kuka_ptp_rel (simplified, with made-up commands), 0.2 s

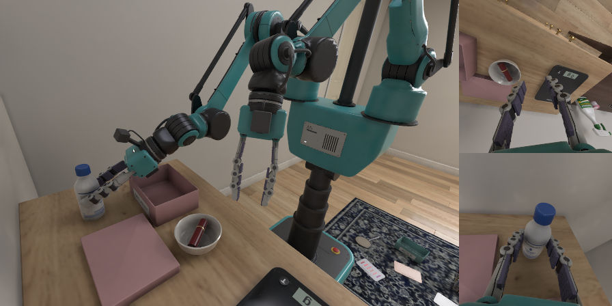R joints -7 78 139 -32 38 -142, 907 -162 944, 82 -22 -53, -26 -96 0, 45. L joints -9 46 137 -14 75 47, 683 127 1022, 28 20 -94, -59 81 0, 44. Torso joints 312. Camera 959 349 1269, -62 -66 -43, -75 66 7

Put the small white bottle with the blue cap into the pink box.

R: PTP_REL {A1 0.06, A2 -0.06, A3 0.02, A4 0.06, A5 -0.03, A6 -0.08}
R: GRIP(38.3)
